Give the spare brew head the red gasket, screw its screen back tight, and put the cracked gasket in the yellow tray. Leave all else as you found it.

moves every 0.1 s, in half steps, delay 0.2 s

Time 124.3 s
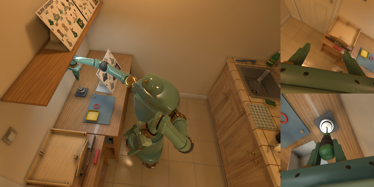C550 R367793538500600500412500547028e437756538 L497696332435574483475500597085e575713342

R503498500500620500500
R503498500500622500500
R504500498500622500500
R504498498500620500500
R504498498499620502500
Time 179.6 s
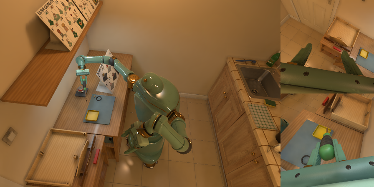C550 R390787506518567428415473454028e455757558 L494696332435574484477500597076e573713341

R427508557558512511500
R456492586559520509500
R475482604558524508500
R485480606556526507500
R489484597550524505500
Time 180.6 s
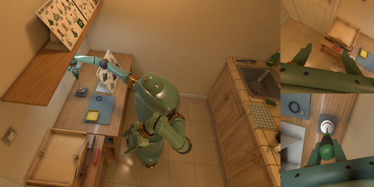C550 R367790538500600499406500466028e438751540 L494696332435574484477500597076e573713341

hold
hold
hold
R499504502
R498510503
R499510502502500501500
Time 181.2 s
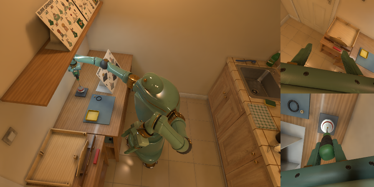C550 R367791538500600500406500466028e438751540 L494696332435574484477500597076e573713341

R500506500
R500510500
R502514501500508500500
R502510501500548500500
R501510503498594499500
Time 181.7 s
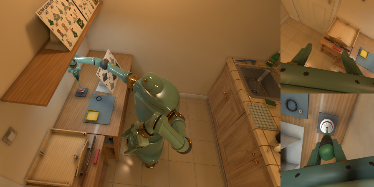C550 R367794538500600500405500468028e438752540 L494696332435574485477500597076e573713341

R499510502498618499500
R499510502498624499500
R501510503498624499500
R501508503500624500500
R499508502500624500500
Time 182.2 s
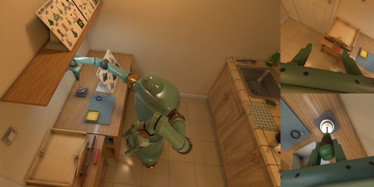C550 R367795538500600500421500561028e438753540 L494696332435574485477500597076e573713341

R499508502500624500500
R499508502500624500500
R499508502500624500500
R499508502500624500500
R499508502500624500500
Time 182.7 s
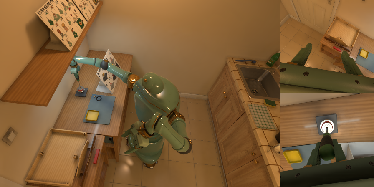C550 R367795538500600500509500600028e438754540 L494696332435574485477500597076e573713341

R499508502500624500500
R498506503500624500500
R498506503500624500500
R498506503500624500500
R499506502500624500500
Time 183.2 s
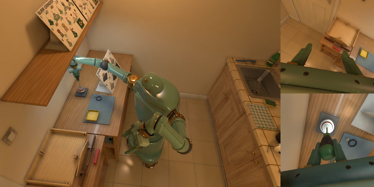C550 R367795537500600500594500535028e438755540 L494696332435574485477500597076e573713341

R499506502500624500500
R498506503501624498500
R498506503501624498500
R498506503501624498500
R499506504500624500500
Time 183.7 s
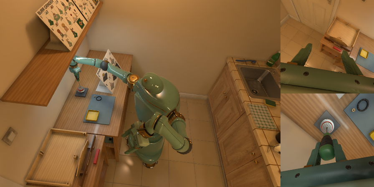C550 R367795537500600500572500431028e438756540 L494696332435574484477500597076e573713341

R499506504500624500500
R499504504500616500500
R499496502501574498500
R499486502501520498500
R502484501500456500500
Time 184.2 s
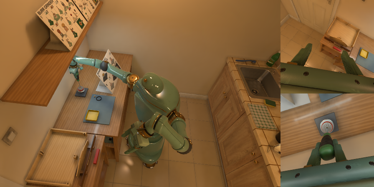C550 R367795538500600500476500403028e438757540 L494696332435574485477500597076e573713341

R503490499500408500500
R503498499500386500500
R500500500502380501500
R502500501502380501500
R502498501500380500500
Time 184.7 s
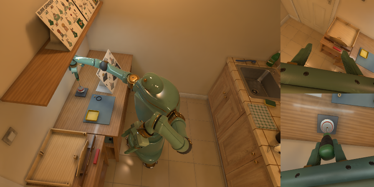C550 R367793538500600500546500411028e437755539 L494696332435574484477500597076e573713341

R503498499500380500500
R503498499500378500500
R502498501500378500500
R502498501500380500500
R502498501502380501500
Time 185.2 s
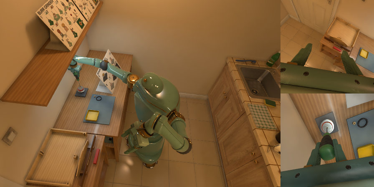C550 R367793538500600500599500490028e438755540 L494696332435574484477500597076e573713341

R501498503501380503500
R500498500500380500500
R500500500500378500500
R500498500500378500500
R502498501500380500500
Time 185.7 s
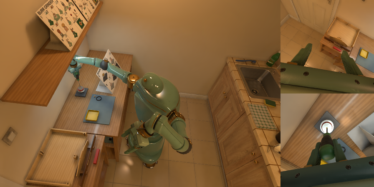C550 R367793538500600500554500584028e438754540 L494696332435574484477500597076e573713341

R502498501500380500500
R502500501500378500500
R500498500500378500500
R499498502499380502500
R500498500500380500500e501490503
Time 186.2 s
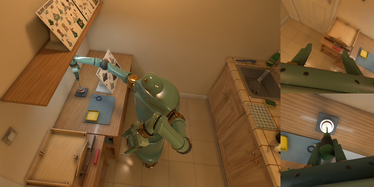C550 R367793538500600500440500580028e438753540 L494696332435574484477500597076e573713341

R500498500500388500500
R500498500500428500500
R502500501500472500500
hold
hold
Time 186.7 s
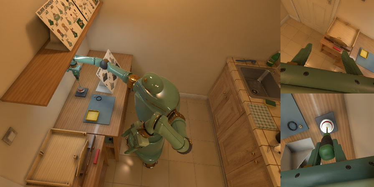C550 R367793538500600500401500517028e438752540 L494696332435574484477500597076e573713341

R501508498
R501518498500508500500
R502516501500548500500
R502506501500592500500
R501506503498616499500
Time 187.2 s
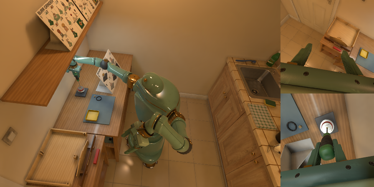C550 R367795538500600500402500522028e438752540 L494696332435574485477500597076e573713341

R501506503498622499500
R502506501500624500500
R500506500500622500500
R499506502498622499500
R499506502498622499500
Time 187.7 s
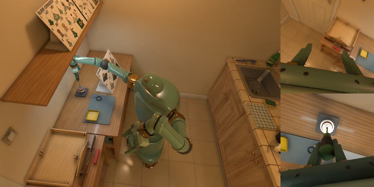C550 R367795538500600500470500596028e439753541 L494696332435574485477500597076e573713341

R500506500500624500500
R500506500500624500500
R499506502498622499500
R499506502498622499500
R499506502500622500500
